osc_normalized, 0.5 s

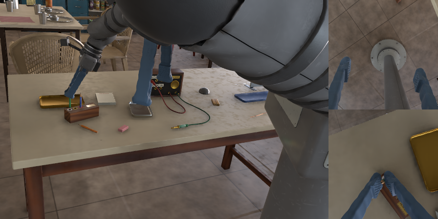R 718 -353 105, 40 15 -90, 34 -94 0, 5. L 383 72 336, 0 0 -100, -20 -98 0, 124. Camera 333 629 545, 4 -91 -42, -99 -10 11

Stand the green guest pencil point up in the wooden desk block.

[0.008, 0.001, -0.094, 0.000, 0.000, 0.000, 1.00, 0.000, 0.000, 0.000, 0.000, 0.000, 0.000, -1.00]
